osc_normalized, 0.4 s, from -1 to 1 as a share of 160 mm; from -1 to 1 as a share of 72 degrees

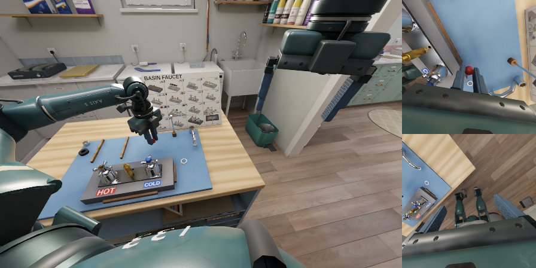R 388 -66 358, 0 0 -100, 0 -100 0, 110. L 416 340 122, 1 0 -100, 99 -14 1, 18. Base. Camera 109 28 492, 71 25 -66, 33 -94 0

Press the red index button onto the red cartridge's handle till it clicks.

[0.000, 0.000, 0.000, 0.000, 0.000, 0.000, -1.00, -0.555, 0.285, 0.111, 0.005, -0.002, -0.053, 0.78, 0.000, 0.000, 0.000]
